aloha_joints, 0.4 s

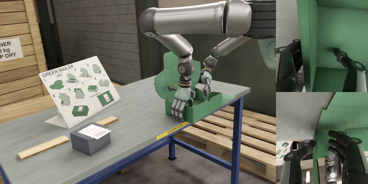R joints 78 31 -122 58 -19 63 -51, 575 -112 43, -25 81 -52, -96 -30 0, 30, tips 0 -24 145, 23 23 147, 0 23 146, -23 23 146. L joints 93 24 -122 105 -60 -9 -98, 476 121 21, 6 2 -100, 6 -100 -1, 58, tips 0 38 145, 23 -37 146, 0 -38 147, -23 -37 146. Torso joints 761. Base. Camera -277 969 541, 75 -58 -33, -63 -77 -8
[1.622, 0.416, -2.126, 1.831, -1.045, -0.157, -1.705, 0.46, 0.000, 0.038, 0.145, 0.023, -0.037, 0.146, 0.000, -0.038, 0.147, -0.023, -0.037, 0.146, 1.366, 0.536, -2.125, 1.018, -0.338, 1.102, -0.894, 0.24, 0.000, -0.024, 0.145, 0.023, 0.023, 0.147, 0.000, 0.023, 0.146, -0.023, 0.023, 0.146, 0.761, 0.000, 0.000, 0.000]

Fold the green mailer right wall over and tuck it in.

[1.612, 0.395, -2.133, 1.814, -1.055, -0.159, -1.697, 0.53, 0.000, 0.046, 0.146, 0.023, -0.038, 0.146, 0.000, -0.038, 0.147, -0.023, -0.038, 0.146, 1.333, 0.594, -2.031, 1.121, -0.334, 0.953, -0.825, 0.19, 0.000, -0.019, 0.144, 0.023, 0.020, 0.146, 0.000, 0.021, 0.146, -0.023, 0.020, 0.146, 0.761, 0.000, 0.000, 0.000]
